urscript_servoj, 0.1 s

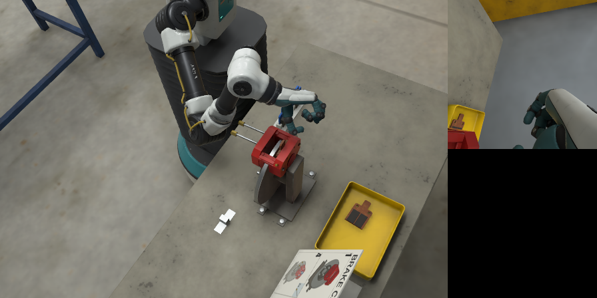R joints 51 34 123 52 -100 -44, 560 -306 1070, 61 -29 -74, 47 88 5, 18, tips 17 23 107, 17 70 107, 6 44 74, -10 40 66, -21 39 59. Torso joints 237. Base. Camera 792 -846 1950, -38 37 -85, 82 55 -13
servoj([0.8856, 0.6018, 2.1467, 0.9107, -1.7511, -0.7712])
rq_move(206)
set_thumb([0.017, 0.023, 0.107])
set_index([0.017, 0.070, 0.107])
set_middle([0.006, 0.044, 0.074])
set_ring([-0.010, 0.040, 0.066])
set_little([-0.021, 0.039, 0.059])
set_torso([0.237])
set_base([0.000, 0.000, 0.0000])

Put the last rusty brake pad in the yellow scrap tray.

servoj([0.9092, 0.7817, 2.0651, 1.2293, -1.7318, -0.8313])
set_base([0.000, 0.000, -0.0002])
